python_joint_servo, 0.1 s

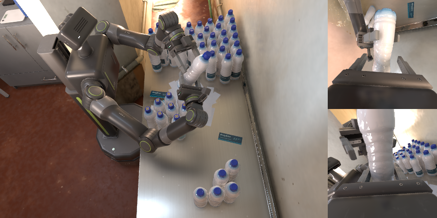R joints 60 44 73 132 -93 164, 568 -233 387, -9 100 -2, 88 7 -48, 59. L joints 97 -13 65 37 -90 -158, 588 -233 446, 40 -77 -50, 71 61 -35, 90. Torso joints 555. Camera 572 -850 1151, -12 51 -85, 99 0 -14
right.servo_j([1.054, 0.770, 1.277, 2.296, -1.619, 2.868])
right.gripper.move(0.059)
left.servo_j([1.695, -0.229, 1.130, 0.643, -1.567, -2.762])
left.gripper.move(0.090)
torso.move(0.555)

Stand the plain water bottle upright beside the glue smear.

right.servo_j([1.016, 0.833, 1.276, 2.331, -1.631, 2.801])
right.gripper.move(0.048)
left.servo_j([1.697, -0.196, 1.200, 0.675, -1.634, -2.728])
